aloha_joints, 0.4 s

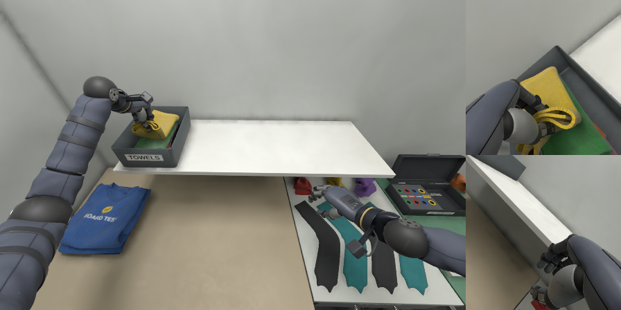R joints 18 88 -53 133 -10 -23 84, 439 -266 351, 38 17 -91, 83 38 42, 26, tips 15 26 125, 21 67 125, 4 67 125, -13 68 121, -28 70 109. L joints 58 33 -25 79 39 -83 12, 695 310 478, 8 0 -100, -99 6 -8, 3, tips 16 -35 126, 23 -54 126, 4 -52 125, -11 -44 120, -27 -49 109. Torso joints 938. Base. Head 0 43. Camera 133 0 855, 73 0 -68, 0 -100 0
[1.009, 0.574, -0.436, 1.387, 0.675, -1.445, 0.202, 0.03, 0.016, -0.035, 0.126, 0.023, -0.054, 0.126, 0.004, -0.052, 0.125, -0.011, -0.044, 0.120, -0.027, -0.049, 0.109, 0.309, 1.542, -0.920, 2.318, -0.170, -0.397, 1.468, 0.27, 0.015, 0.026, 0.125, 0.021, 0.067, 0.125, 0.004, 0.067, 0.125, -0.013, 0.068, 0.121, -0.028, 0.070, 0.109, 0.938, 0.000, 0.000, 0.000, -0.001, 0.749]

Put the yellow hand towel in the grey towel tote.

[0.957, 0.598, -0.427, 1.448, 0.684, -1.463, 0.224, 0.00, 0.020, -0.076, 0.105, 0.019, -0.033, 0.117, 0.005, -0.042, 0.120, -0.012, -0.043, 0.120, -0.028, -0.049, 0.109, 0.309, 1.542, -0.920, 2.318, -0.170, -0.397, 1.469, 0.28, 0.015, 0.026, 0.124, 0.021, 0.068, 0.125, 0.004, 0.067, 0.125, -0.013, 0.068, 0.121, -0.028, 0.070, 0.110, 0.938, 0.000, 0.000, 0.000, 0.001, 0.750]
